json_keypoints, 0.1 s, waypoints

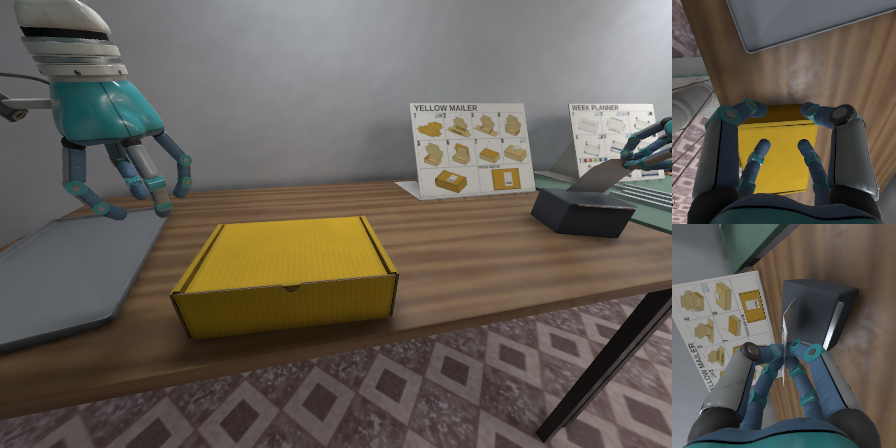R 501 -649 945, 72 -17 -67, -27 82 -51, 0, tips 0 -6 121, 6 0 122, 0 6 122, -7 0 121. L 476 161 935, 13 -1 -99, 73 68 9, 52, tips 0 33 123, 33 0 123, 0 -32 123, -33 0 123. Base. Head -11 27. Camera 167 -17 1037, 88 -16 -45, -18 -98 0
{"right": {"points": [413.9, -628.5, 1025.7, 503.4, -657.6, 950.5, 497.9, -641.3, 940.3], "thumb": [0.0, -6.2, 121.5], "index": [6.5, 0.0, 122.5], "middle": [0.0, 6.2, 122.1], "ring": [-7.2, 0.0, 121.4]}, "left": {"points": [460.3, 161.8, 1053.5, 502.2, 184.8, 937.7, 449.8, 136.5, 931.3], "thumb": [0.0, 32.7, 123.3], "index": [32.6, 0.0, 123.1], "middle": [0.0, -32.3, 123.3], "ring": [-32.7, 0.0, 123.0]}, "base": [0.0, 0.0, 0.000], "head": [-0.185, 0.469]}

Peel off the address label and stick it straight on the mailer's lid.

{"right": {"points": [423.2, -630.8, 1050.5, 512.0, -660.8, 974.9, 506.1, -644.8, 964.3], "thumb": [0.0, 1.4, 117.1], "index": [-9.7, 0.0, 112.3], "middle": [0.0, -9.9, 112.0], "ring": [6.0, 0.0, 113.3]}, "left": {"points": [459.7, 161.9, 1053.6, 501.3, 185.4, 937.8, 448.9, 137.0, 931.4], "thumb": [0.0, 32.5, 123.5], "index": [33.1, 0.0, 123.4], "middle": [0.0, -32.7, 123.4], "ring": [-32.4, 0.0, 123.3]}, "base": [0.2, -0.1, 0.001]}
